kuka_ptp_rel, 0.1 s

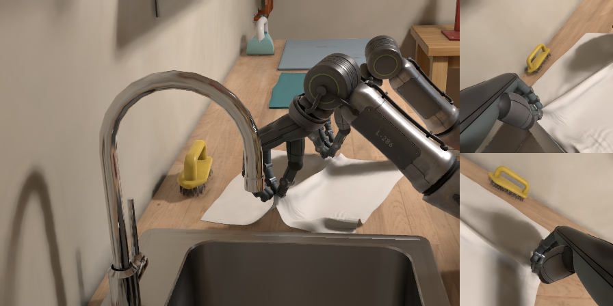R joints 24 16 115 3 -105 25, 634 -322 27, -2 1 -100, 95 -31 -3, 0, tips 18 53 144, 24 66 148, 5 66 147, -15 64 145, -32 67 130. L joints 45 -11 87 2 -93 -8, 730 -5 71, 0 0 -100, -89 46 0, 0, tips 19 -52 146, 25 -67 148, 5 -69 148, -15 -65 145, -33 -67 130. Torso joints 789. Camera 653 1013 527, 15 -92 -35, -99 -14 -4

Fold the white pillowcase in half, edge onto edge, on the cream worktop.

R: GRIP(1.3)
R: SET_thumb({thumb_x 0.0, thumb_y 2.0, thumb_z 0.0})
R: SET_index({index_x 0.0, index_y -2.0, index_z 0.0})
R: SET_middle({middle_x 0.0, middle_y -2.0, middle_z 0.0})
R: SET_ring({ring_x 0.0, ring_y -2.5, ring_z 0.0})
R: SET_little({little_x 0.0, little_y -2.0, little_z 0.0})
